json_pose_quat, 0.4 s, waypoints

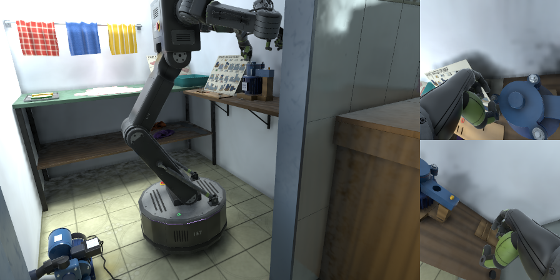R 473 -184 1036, 0 0 -100, 99 13 0, 23, tips 17 21 106, 17 73 107, 6 44 74, -10 40 66, -21 39 60. L 523 162 982, 0 1 -100, -76 -65 0, 11, tips 17 -28 107, 18 -65 108, 6 -43 74, -10 -40 66, -21 -39 60. Base. Camera -329 -1296 1027, 35 88 -32, 93 -38 -3
{"right": {"position": [0.473, -0.184, 1.036], "rotation": [0.002, 0.658, 0.753, 0.001], "gripper": 0.023, "thumb": [0.017, 0.021, 0.106], "index": [0.017, 0.073, 0.107], "middle": [0.006, 0.044, 0.074], "ring": [-0.010, 0.040, 0.066], "little": [-0.021, 0.039, 0.060]}, "left": {"position": [0.523, 0.162, 0.982], "rotation": [0.003, -0.909, 0.416, 0.002], "gripper": 0.011, "thumb": [0.017, -0.028, 0.107], "index": [0.018, -0.065, 0.108], "middle": [0.006, -0.043, 0.074], "ring": [-0.010, -0.040, 0.066], "little": [-0.021, -0.039, 0.060]}, "base": [0.000, 0.000, 0.000]}

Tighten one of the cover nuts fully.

{"right": {"gripper": 0.024, "thumb": [0.017, 0.020, 0.106], "index": [0.017, 0.074, 0.108]}, "left": {"position": [0.523, 0.162, 0.966], "rotation": [0.004, -0.909, 0.417, 0.001], "gripper": 0.009, "thumb": [0.017, -0.030, 0.107], "index": [0.018, -0.064, 0.108], "middle": [0.006, -0.044, 0.074]}}
